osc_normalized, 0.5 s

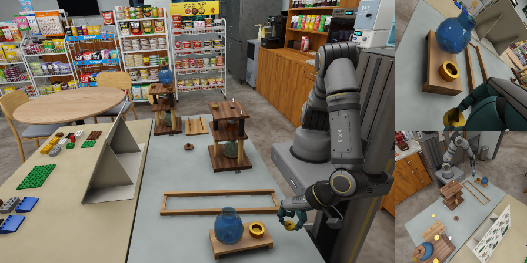R 264 271 55, 0 -1 -100, 79 -62 0, 14, tips 13 20 104, 12 56 105, 6 38 53. Base. Camera 550 715 615, -7 -89 -46, -99 11 -5

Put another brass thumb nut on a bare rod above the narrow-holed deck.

[-0.001, -0.005, 0.004, 0.000, 0.000, 0.000, 1.00, 0.000, 0.000, 0.000, 0.000, 0.000, 0.000, 0.000, 0.000, 0.000, -0.182, -0.603, 0.000]
